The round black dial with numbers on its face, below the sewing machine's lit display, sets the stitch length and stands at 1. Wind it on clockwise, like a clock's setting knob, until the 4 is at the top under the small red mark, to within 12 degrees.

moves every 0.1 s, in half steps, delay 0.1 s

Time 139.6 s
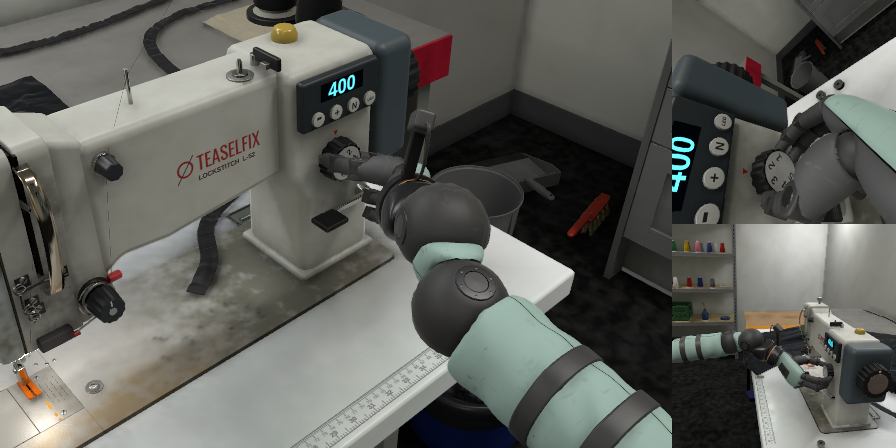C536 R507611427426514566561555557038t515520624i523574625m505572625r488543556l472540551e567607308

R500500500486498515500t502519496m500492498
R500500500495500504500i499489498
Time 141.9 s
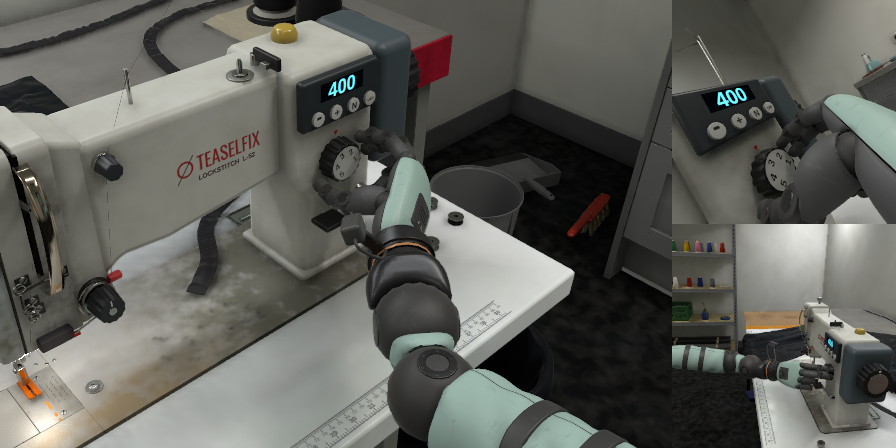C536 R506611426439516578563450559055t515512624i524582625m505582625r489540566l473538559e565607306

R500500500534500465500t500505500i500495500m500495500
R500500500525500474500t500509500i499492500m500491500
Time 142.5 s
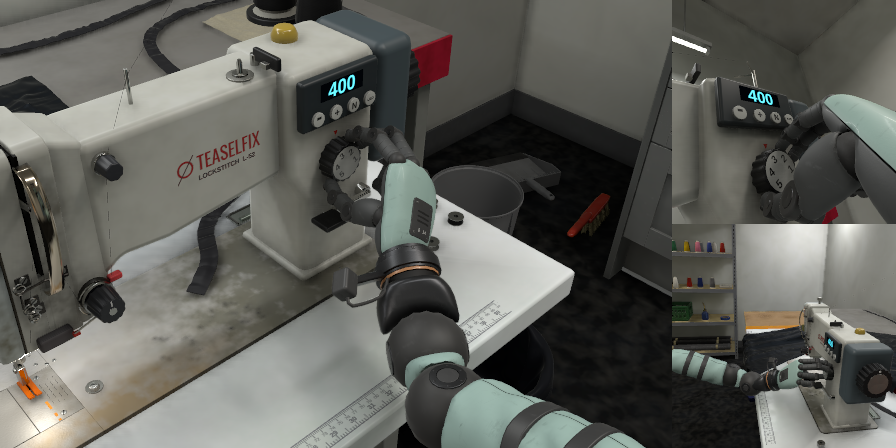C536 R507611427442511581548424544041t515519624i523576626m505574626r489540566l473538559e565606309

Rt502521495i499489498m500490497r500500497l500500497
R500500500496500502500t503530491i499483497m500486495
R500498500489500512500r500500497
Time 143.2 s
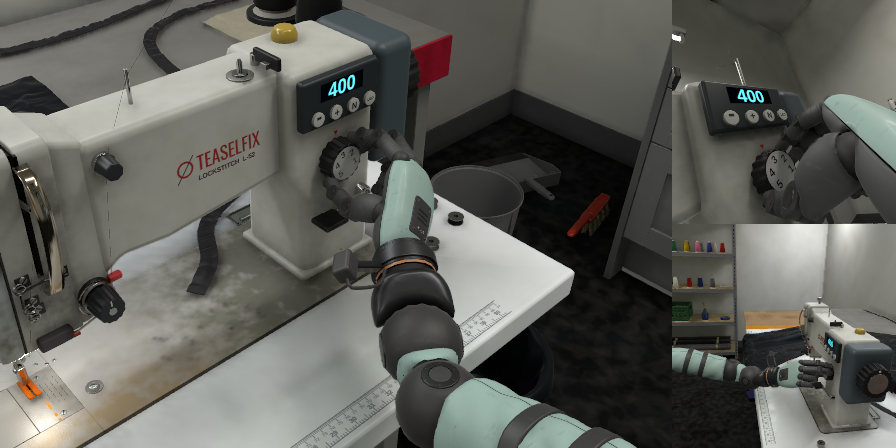C536 R506611427440514579561444557037t513521624i523574625m505573625r489540561l473538555e565607306

R502500501452500549500t504518496i499490498m500491497l500501498
R502500501450500552500t503515497i499491499m500492498r500501498l500501498
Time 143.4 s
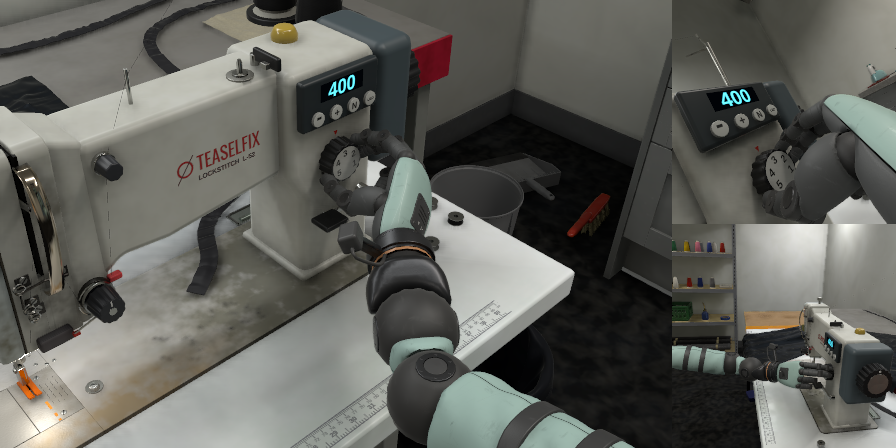C536 R507611427437516576569467565038t515521624i523574625m505572625r488541558l473538554e565607305

R502500501448500556500t502513498i499492499m500493499r500501498l500501498
R502500501449500554500m500494499
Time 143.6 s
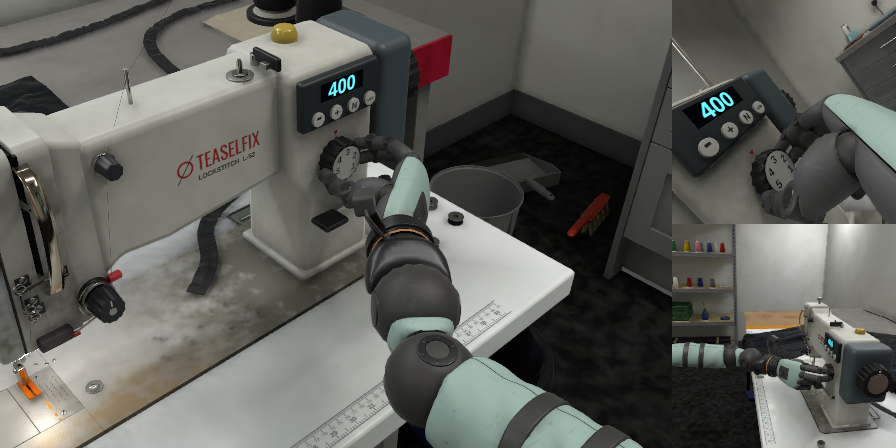C536 R507611426433517572573495568038t515520624i523574626m505573625r488541557l473539552e565607305

R500500503448500551500m500494498r500501499l500501499
R499500502454500548500t501513498i499493499r500501499
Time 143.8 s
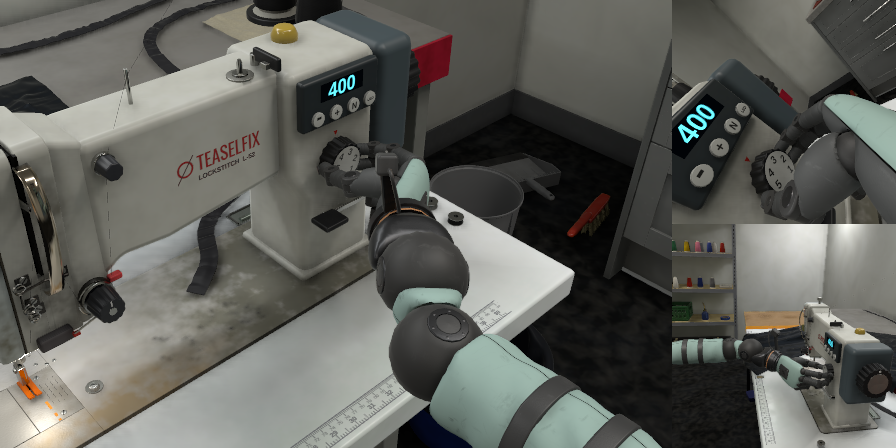C536 R507611426430516569571523566038t515520624i523574626m505572626r488542556l472540551e566607306

R500500500460500543500t501512498
R500502500466498535500t502512498
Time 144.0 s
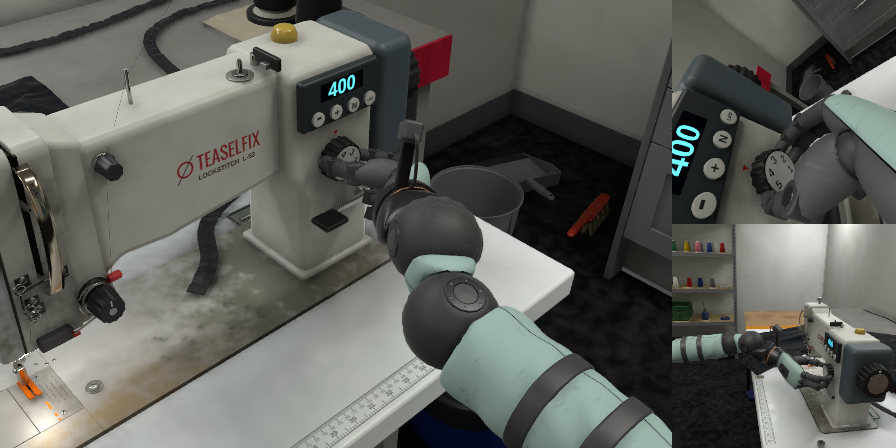C536 R507611426427515567565546560038t515520624i523574626m505573625r488542556l472540551e567607307

R499502502473498525500
R500500500485500513500
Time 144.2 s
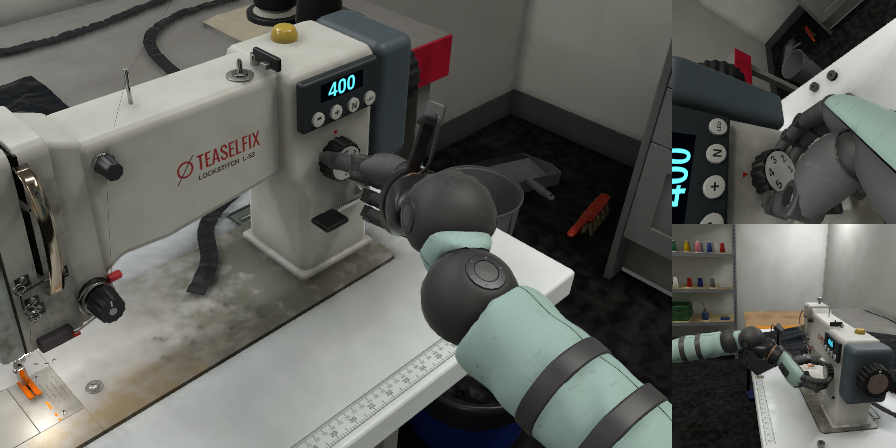C536 R507611426425514565558561554038t515520624i523574626m505573625r488543556l472540551e568606309

R500500500t501513497i499492498
Rt501514497m500493498
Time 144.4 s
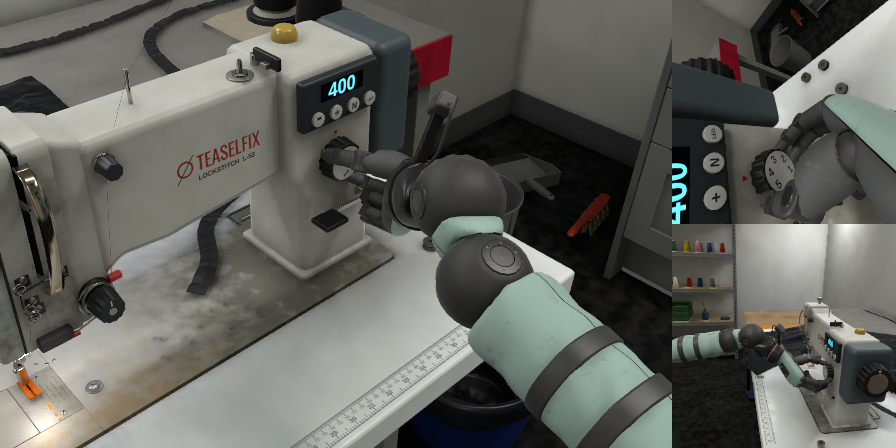C536 R507611426425513564556565551038t515520624i523574626m505573625r488543556l472540551e568606309

hold
Rt501512498i499493499m500494499
Rt500504500i500498500m500498500
Rt500499500i500501500m500501500
hold
Rt500499500i500501500m500501500
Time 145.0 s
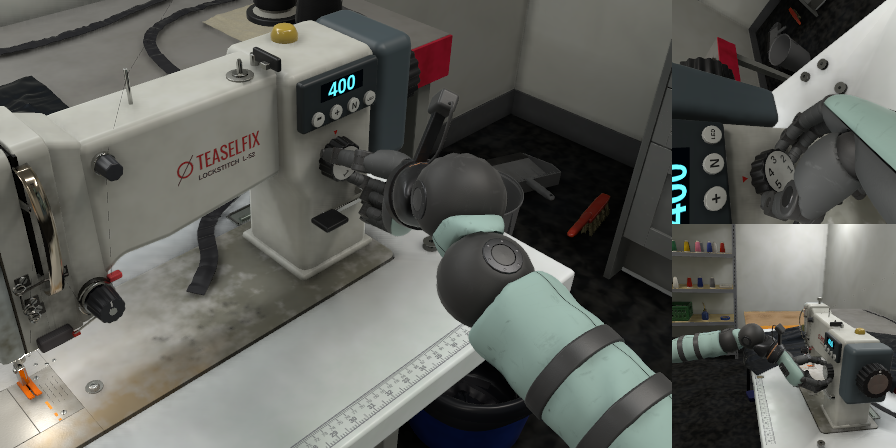C536 R507611426425514564556565552042t515518624i523576625m505574625r488543556l472540551e568606309

R500500500501500498500t500499500i500501500m500501500
R502500497t500497500i500503500m500503500
R511500488t500494500i501506500m500507500r500499503l500499502
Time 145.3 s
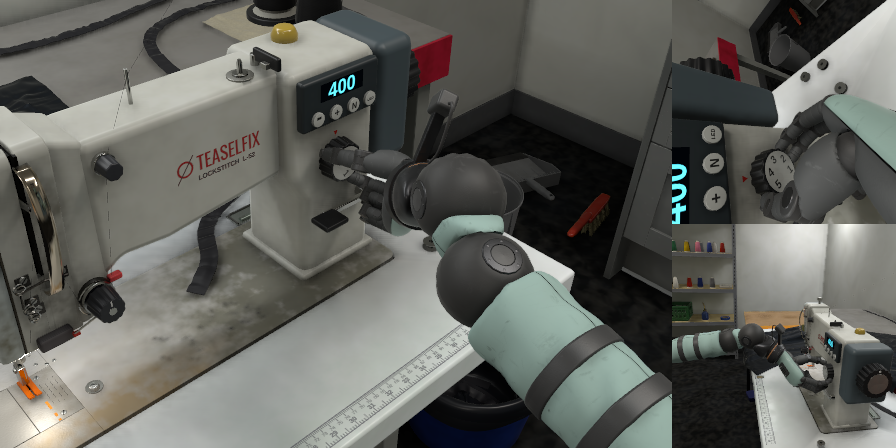C536 R507611426425514564556565552043t515518624i523576625m505575626r488543556l472540551e568607309

R521500479t500499500i500501500m500502500r500499505l500499504
R531498469t500497500i500502500m500503500r500499505l500499504
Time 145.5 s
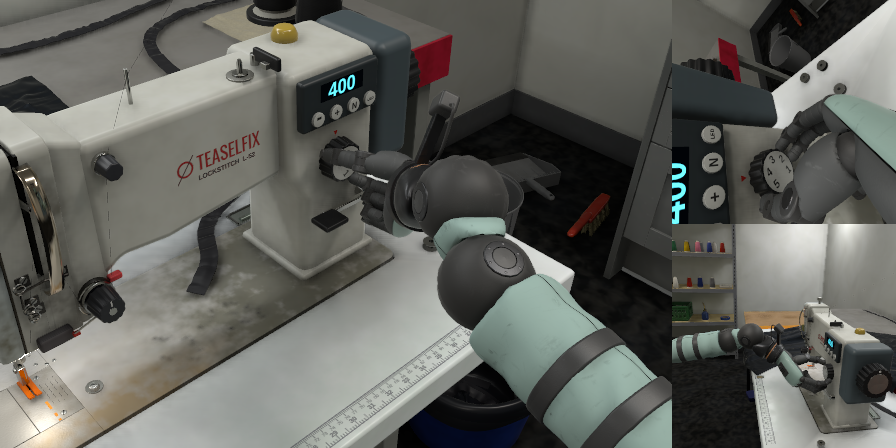C536 R508611425425514564556565552050t515514624i523580625m505579626r488542557l472539552e570608306

R535494461t500495500i500504500m500505500r500499506l500499505
R540492457t500492500i501509500m500509500r500499505l500499504
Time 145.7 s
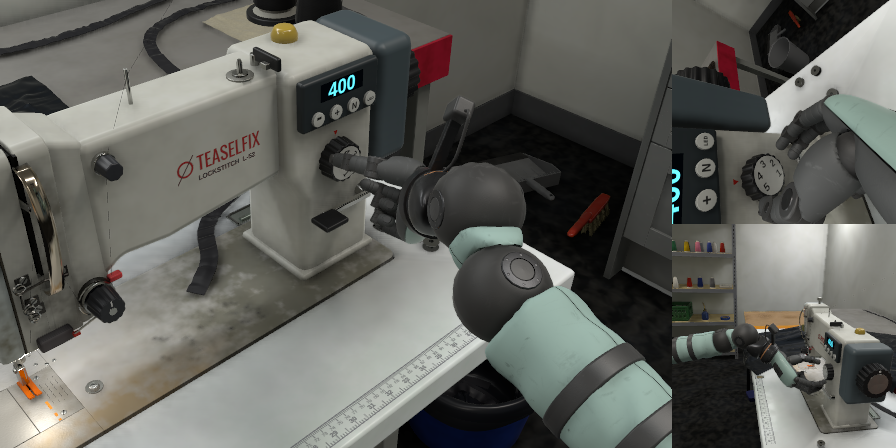C536 R512610421425514564556564552050t515514624i523580625m505579626r488541561l473539555e573609302

R540490457t500492500m500509500r500499504l500499504
R535490464
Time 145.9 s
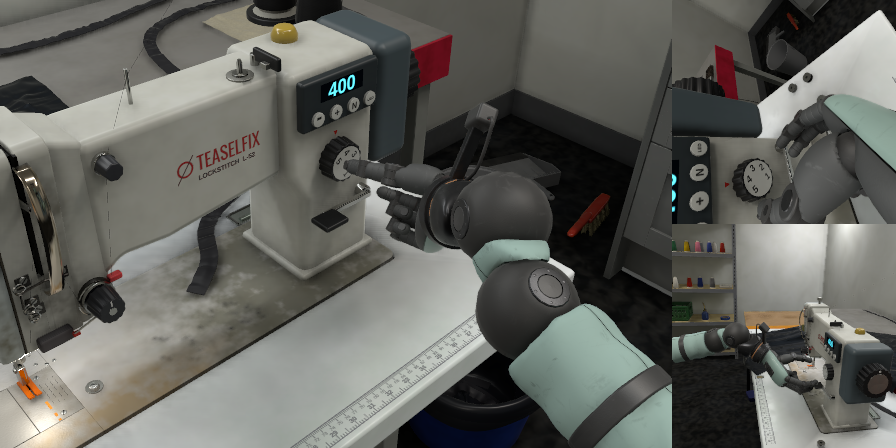C536 R516609416425514564556565552062t515509625i524586626m505585626r489541564l473538558e576611298

R525490474r500500501
R514494485r500500501
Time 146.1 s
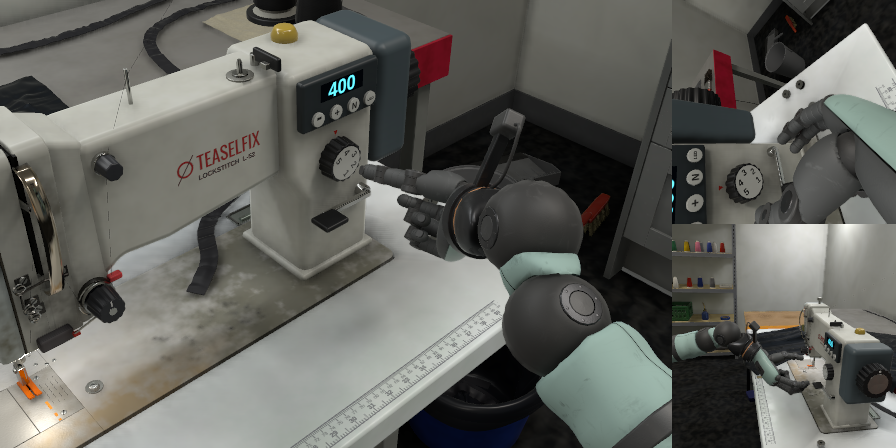C536 R520608412425514564556564552068t515506625i524588625m505589626r489540565l473538559e578612295

hold
hold
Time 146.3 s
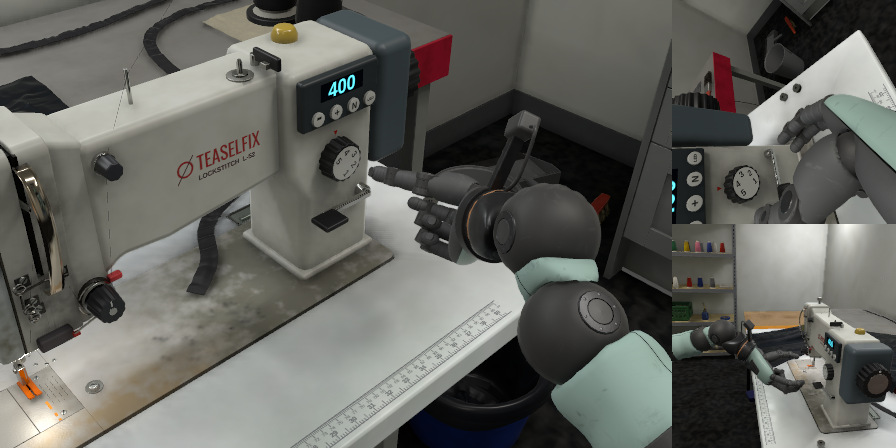C536 R521608411425514564556565552068t515505624i524588625m505589626r489540566l473538560e579612294

hold
hold
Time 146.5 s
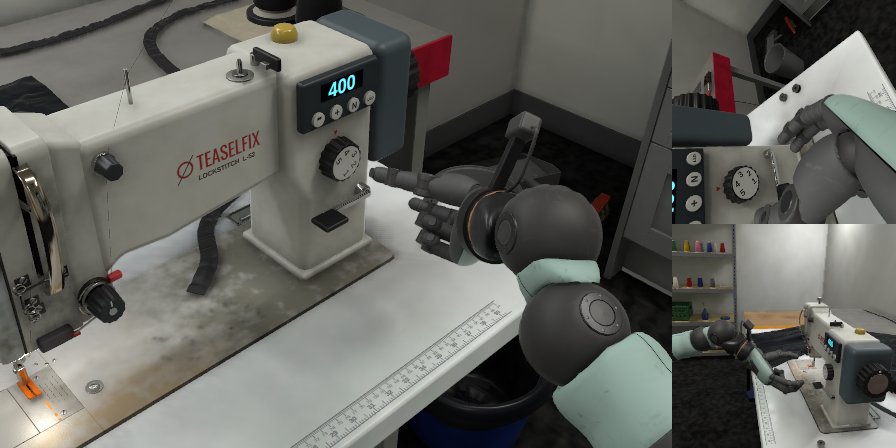C536 R521608411425514564556564552069t515505624i524588625m505589626r489540566l473538560e579612295

hold
hold
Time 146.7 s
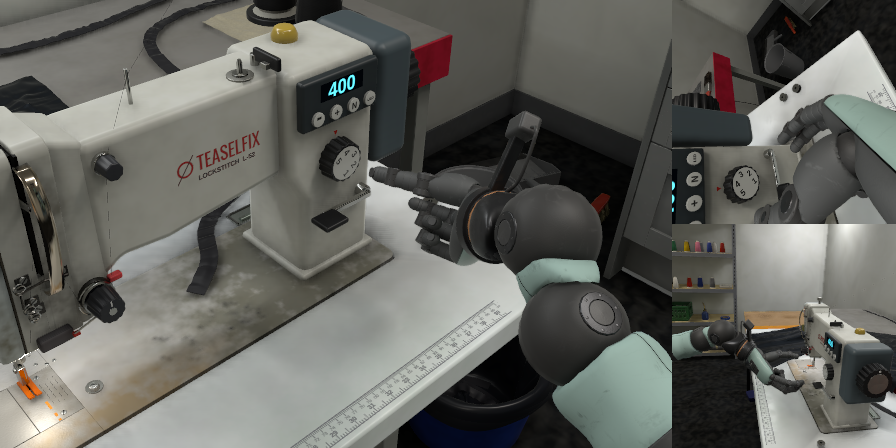C536 R521608411425514564556564552069t515505624i524588625m505589626r489540566l473538560e579612295

hold
hold
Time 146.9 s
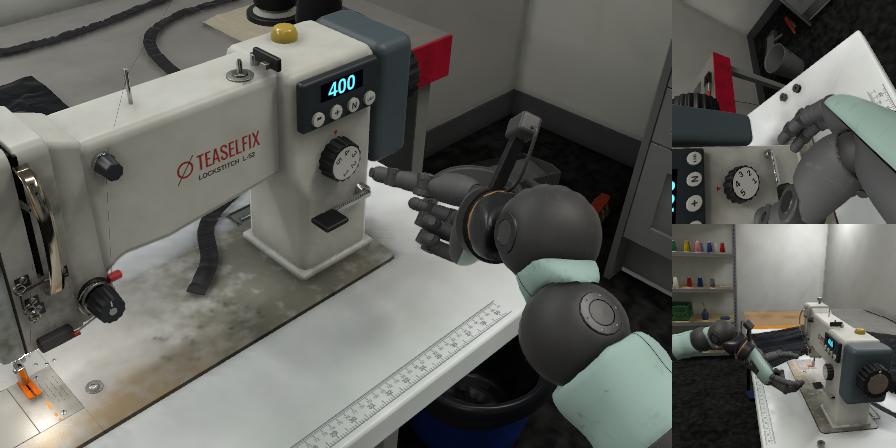C536 R521608411425514564556564552069t515505624i524588625m505589626r489540566l473538560e579612295

hold
hold
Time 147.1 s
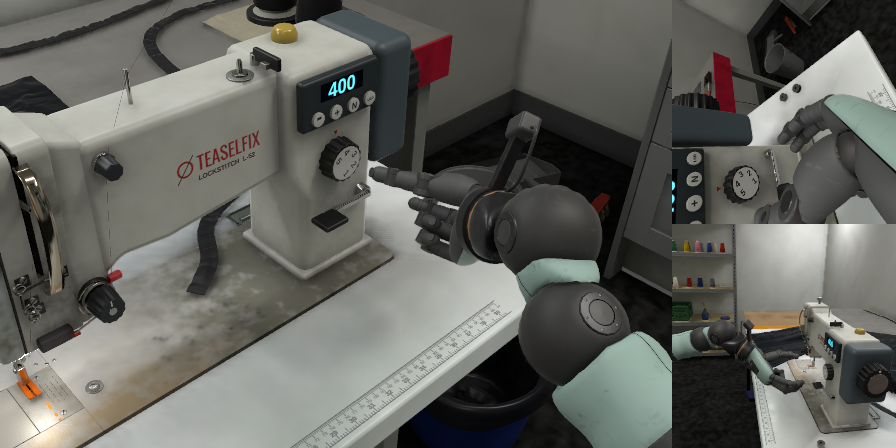C536 R521608411425514564556564552069t515505624i524588625m505589626r489540566l473538560e579612295

done
